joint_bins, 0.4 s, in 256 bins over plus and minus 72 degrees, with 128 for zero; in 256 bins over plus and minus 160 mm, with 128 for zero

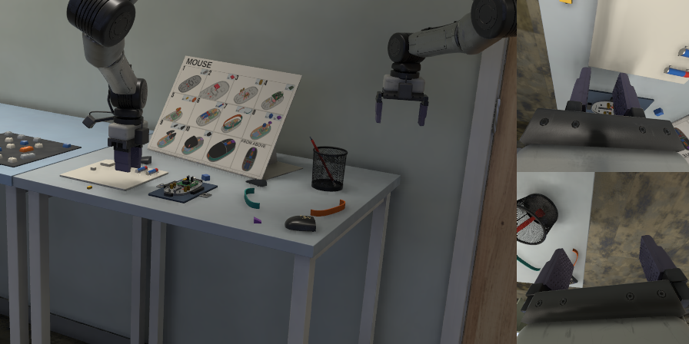R joints -57 7 2 133 5 -76 29, 54 -265 197, 0 0 -100, -43 -90 0, 94. L joints -18 43 -29 93 30 -58 72, 217 371 61, 0 0 -100, 70 -71 0, 34. Torso joints 702. Base. Camera -1479 734 542, 89 -37 -27, -36 -93 6

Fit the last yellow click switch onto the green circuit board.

128 128 128 128 128 128 128 255 129 133 131 112 142 140 115 91 128 128 128 128
